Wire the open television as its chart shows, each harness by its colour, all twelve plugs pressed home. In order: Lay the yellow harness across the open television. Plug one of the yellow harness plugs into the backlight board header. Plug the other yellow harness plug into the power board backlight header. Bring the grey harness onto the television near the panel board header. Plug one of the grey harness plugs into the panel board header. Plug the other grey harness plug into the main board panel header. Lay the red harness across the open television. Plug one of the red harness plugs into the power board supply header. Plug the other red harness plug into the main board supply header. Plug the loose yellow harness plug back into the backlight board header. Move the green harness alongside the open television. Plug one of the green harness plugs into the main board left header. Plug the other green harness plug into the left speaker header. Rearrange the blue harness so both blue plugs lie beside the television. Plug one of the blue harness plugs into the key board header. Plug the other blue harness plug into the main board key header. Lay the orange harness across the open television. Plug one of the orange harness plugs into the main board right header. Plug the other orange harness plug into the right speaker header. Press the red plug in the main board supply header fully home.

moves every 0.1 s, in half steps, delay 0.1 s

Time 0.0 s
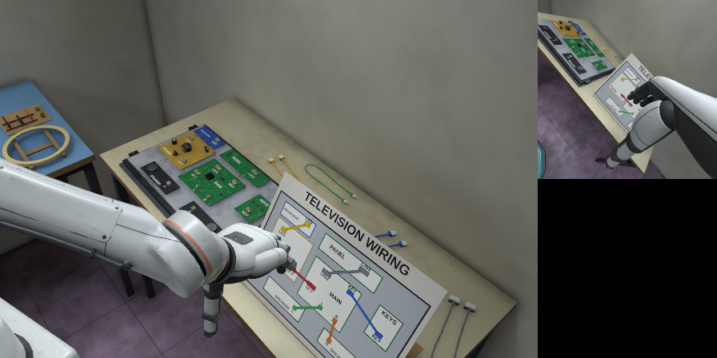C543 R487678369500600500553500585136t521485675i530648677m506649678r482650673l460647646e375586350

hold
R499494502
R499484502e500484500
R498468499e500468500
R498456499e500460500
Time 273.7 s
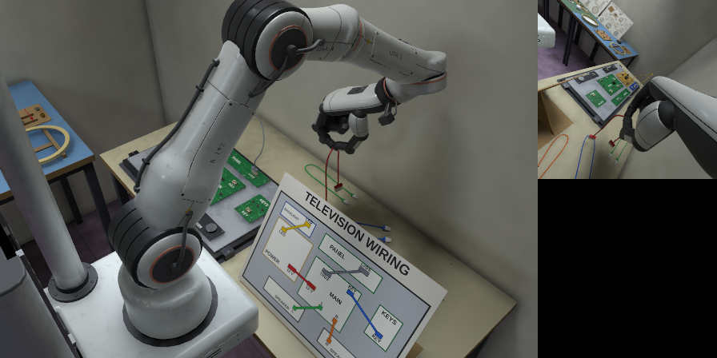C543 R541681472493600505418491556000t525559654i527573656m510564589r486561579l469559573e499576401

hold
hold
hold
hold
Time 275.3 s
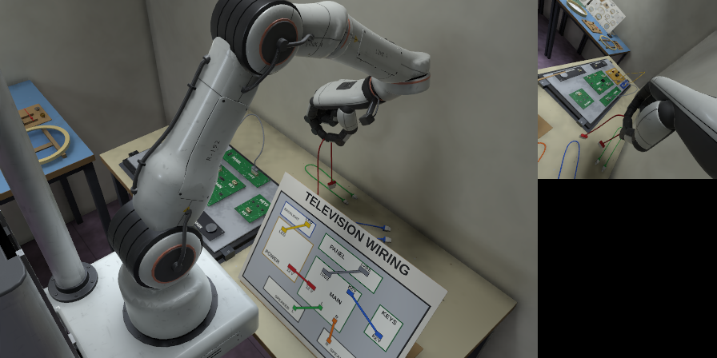C543 R536681484497599516422488562000t525559654i527573656m510564589r486561579l469559573e494573401

R458492598531524490500
R456490604533526490500
R458488600532530488500
R459488594530532487500
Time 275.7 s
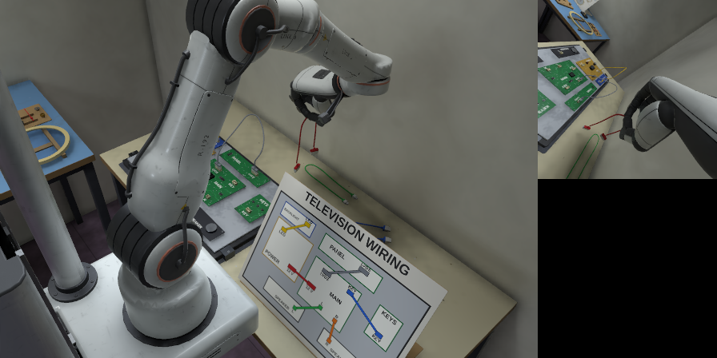C543 R526679509510592538435477572000t525559654i527574656m510564589r486561579l469559573e484569402

R462490584527530489500
R465494574521530488500
R468496565517528490500
R467496561515526492500
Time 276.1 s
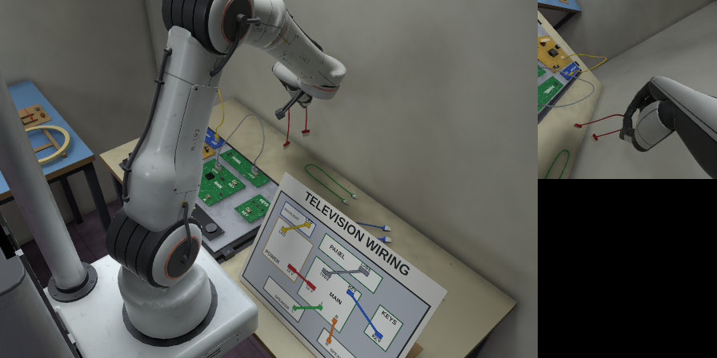C543 R519677529527583548450469581000t525559654i527574656m510564589r486561579l469559573e477568405

R470498555513524491500
R468498553511522493500
R470498549509520495500
R470498549507520495500
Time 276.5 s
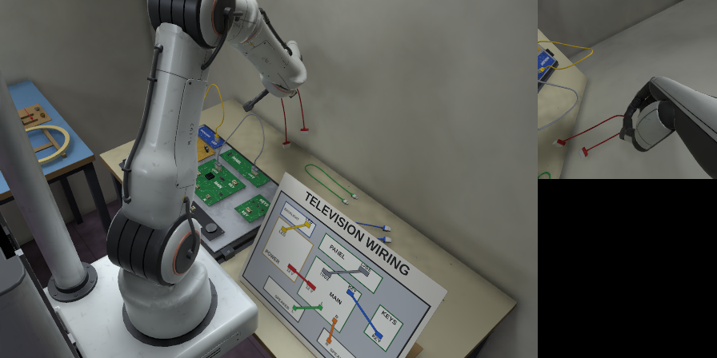C543 R513677542539579548464465586000t525559654i527574656m510564589r486561579l469559573e472570411

R472496547504518496500
R470496547504516496500
R472496547504516496500
R473496543502516498500
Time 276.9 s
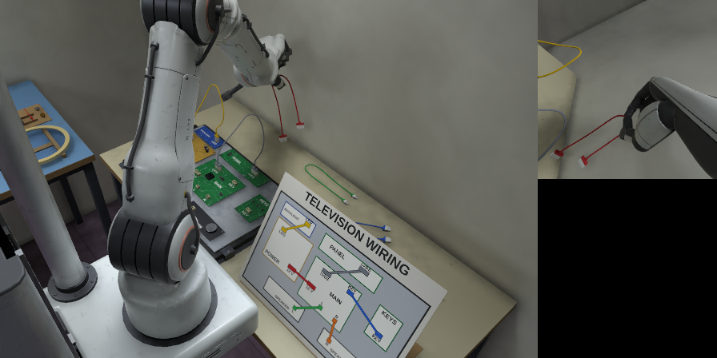C543 R506678553546577544475464590000t525559654i527574656m510564589r486561579l469559573e467573418

R473494545502516498500
R473496545500514498500
R471498545500514500500
R471496543500514500500
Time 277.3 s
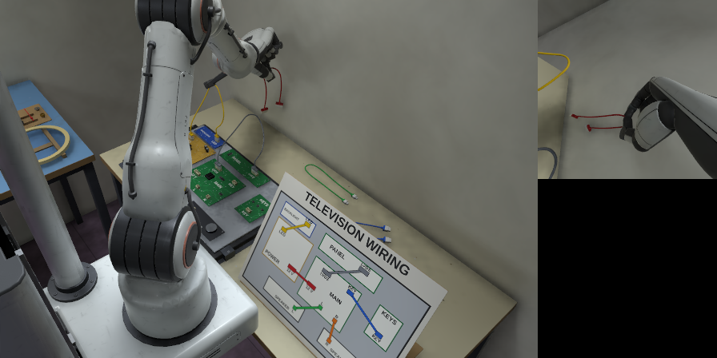C543 R501678563551577538486464592000t525559654i527574656m510564589r486561579l469559573e463577425

R473496543498512500500
R473496545496512502500
R471496545496510504500
R471496545496510504500
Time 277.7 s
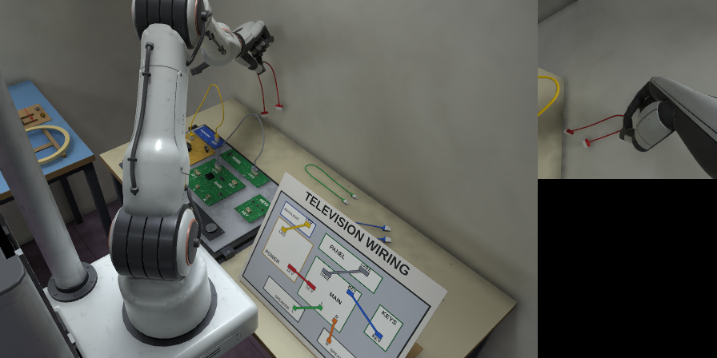C543 R494678573553579531495467594000t525559654i527574656m510564589r486561579l469559573e459584433

R471496545496508504500
R467504540495506506500
R466514532495504507500
R467524522495502507500
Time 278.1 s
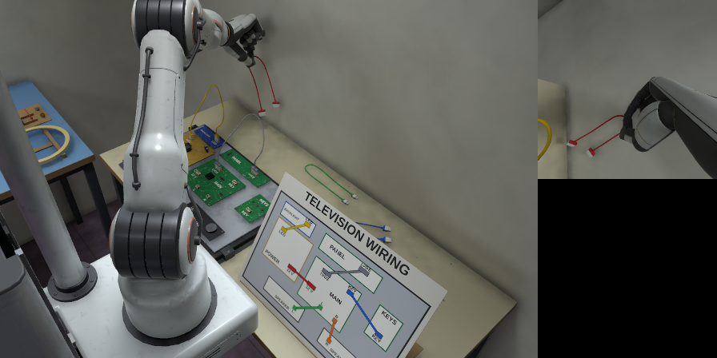C543 R487679582551583524502471596000t525559654i527574656m510564589r486561579l469559573e456592440

R470530513495504507500
R474540499495506507500
R477548489495508507500
R483554476495512509500
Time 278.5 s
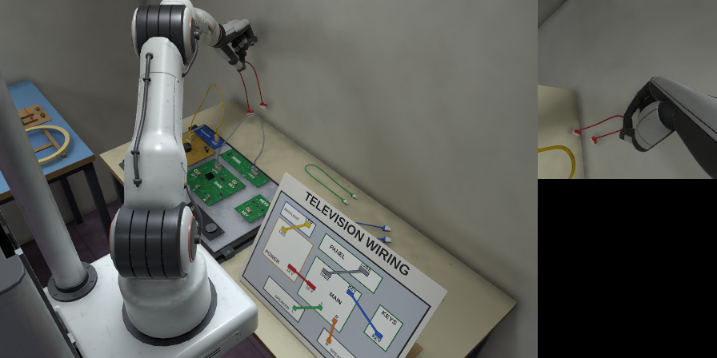C543 R481687584547586518507476597000t525559654i527574656m510564589r486561579l469559573e454597444

R484558462495516509500
R488562450495518509500
R489566440495522509500
R489562434497528512500
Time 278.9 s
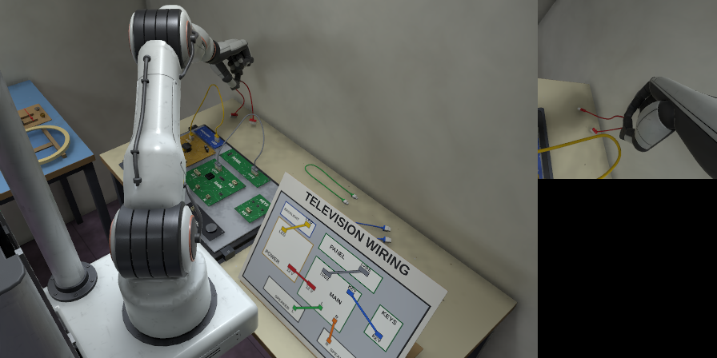C543 R477702575541591509522481596000t525559654i527574656m510564589r486561579l469559573e452599445

R488558428498534514500
R490552428498538516500
R490552426498542516500
R490548426500546518500
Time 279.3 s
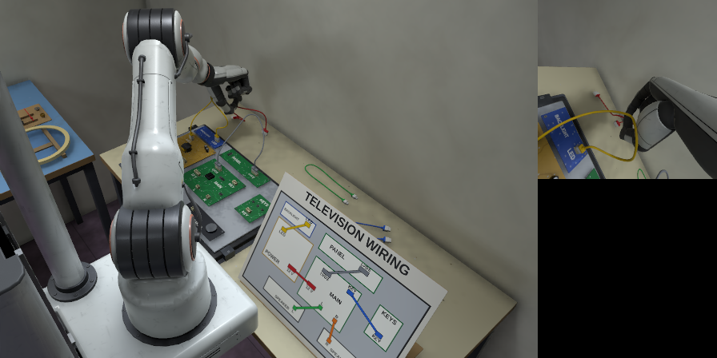C543 R475716560531595499548486587000t524559654i527574656m510564589r486561579l469559573e449598445

R488544428502550518500
R492538433504550517500
R491536437504548515500
R492528447504542515500
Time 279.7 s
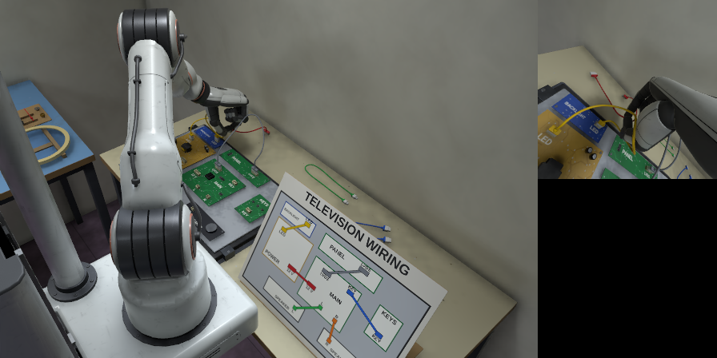C543 R472726545516599494577492563000t525560653i527574656m510564589r486561579l469559573e447598444

R493522455503536512500
R494518461501532510500
R496514469501526508500
R497510477502518504500
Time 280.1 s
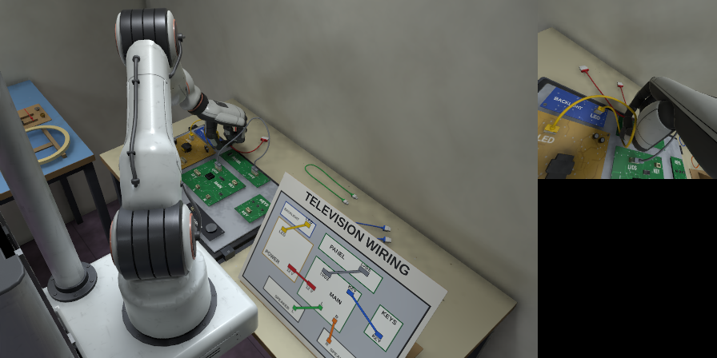C543 R470732536505600494592498540000t525560653i527574656m510564589r486561579l469559573e447598444

R498506484500512504500
R497502490500506502500
hold
hold
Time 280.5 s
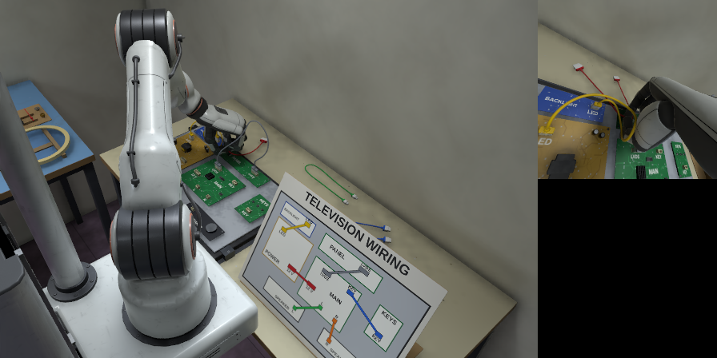C543 R469733533502600495595499533000t525560653i527574656m510564589r486561579l469559573e446599444

hold
hold
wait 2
R502496496
hold
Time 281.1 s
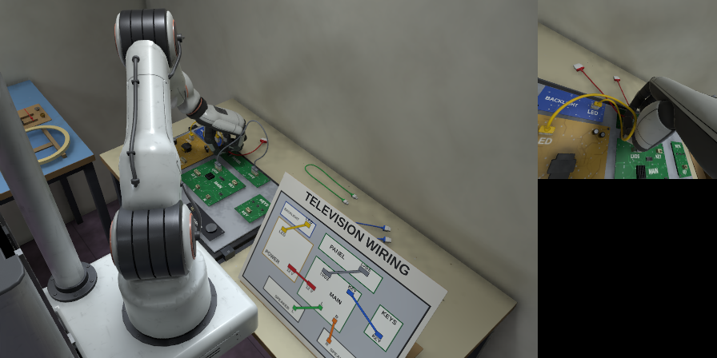C543 R469733533502600495594499533000t525560653i527574656m510564589r486561579l469559573e446598444

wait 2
R500498498t504522486i505478484m500500501r500500501
R502498498t502506495i502494493m500500503r500497504l501498505
Rt500487502i499513499m499498509r500498507l501497510
Rt499480502i497520501m499498514r500497512l501498507
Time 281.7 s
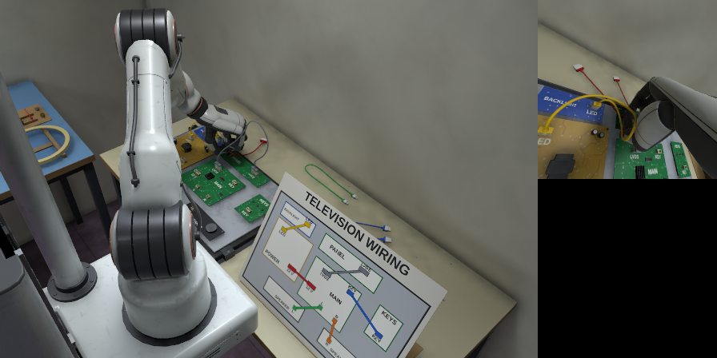C543 R470733533502600495594499533000t525559652i527575655m509564591r486559582l469558575e447598444

R500490498t499478503i496522502r500499509l500499503
R502480498t500488501i498511501m500500507r500499506l500500502
R506462503502504496500t500497500i500502500l500500502
R513448508507508493500l501500502
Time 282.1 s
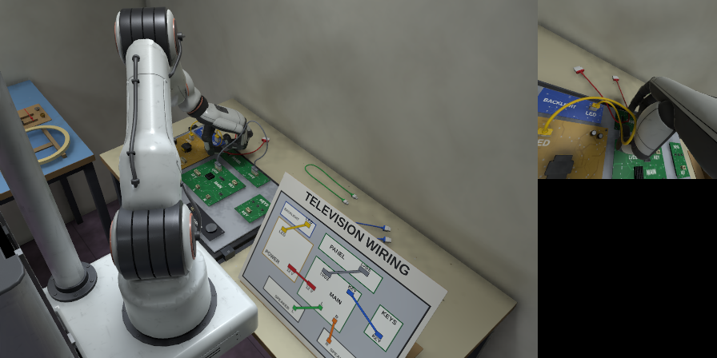C543 R470730533503600495595499532020t524537655i524596657m509561605r486557593l469556582e447596443

R526442517515514490500l501500502
R543442527526522485500
R552462536532530486500t500501500l500499501
R557486543538536486500
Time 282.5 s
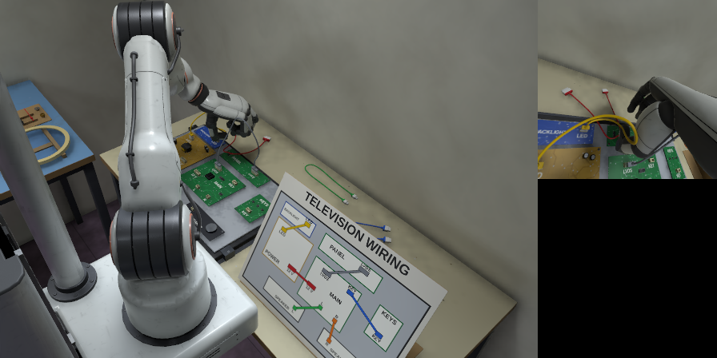C543 R478718539511599509598487518019t524538655i524595657m509561605r486557594l470556584e447595442

R555518545539538492500
R551542544541538497500
R548560542540540503500
R538570539539540509500
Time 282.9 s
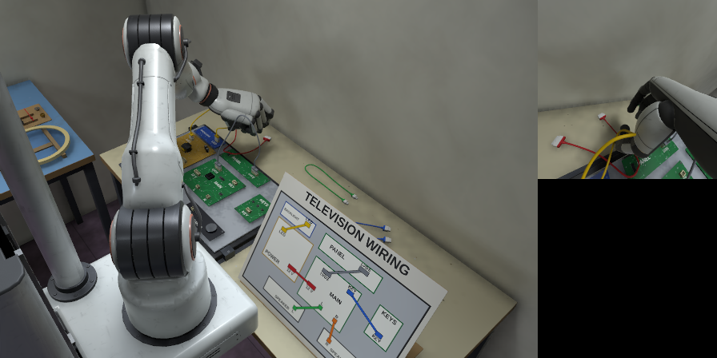C543 R489721549520593530598483489018t524539655i524595657m509561605r486557594l470555584e449604448

R529570531533536512500
R520564522527530511500
R511546513517518508500
R504528504507508505500
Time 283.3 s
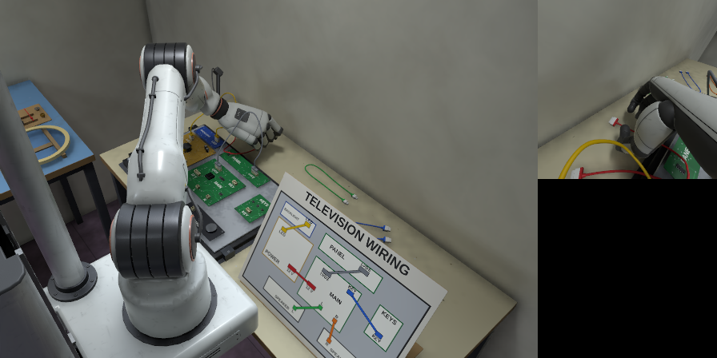C543 R496737558523585546591498458018t524539655i524595657m509561605r486557594l470555584e452623456

R502510498
R500502496
hold
hold
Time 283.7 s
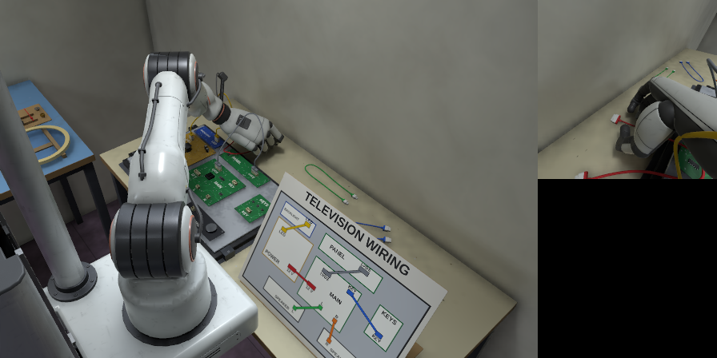C543 R496740558523585547590500456018t524539655i524595657m509561605r486557594l470555584e452625456

hold
R500498498
hold
hold
R502498500502502500500
